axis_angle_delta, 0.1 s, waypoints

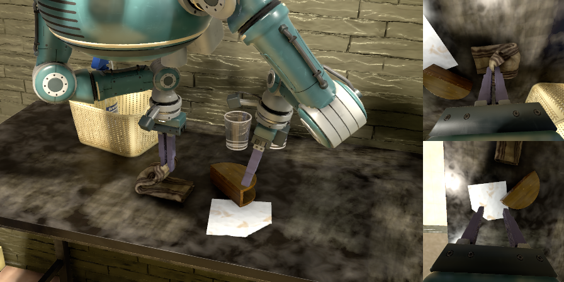R 212 -106 113, -5 28 -96, 91 41 7, 44. L 171 102 69, 5 5 -100, -37 93 3, 5. Camera -572 -690 682, 67 59 -45, 67 -74 1

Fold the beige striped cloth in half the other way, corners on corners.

right position: 0.0 0.0 0.0; rotation: 0.93 0.37 0.03 0.1
left position: 0.8 -2.1 -2.0; rotation: 0.93 0.34 0.13 1.8; gripper: 0.5
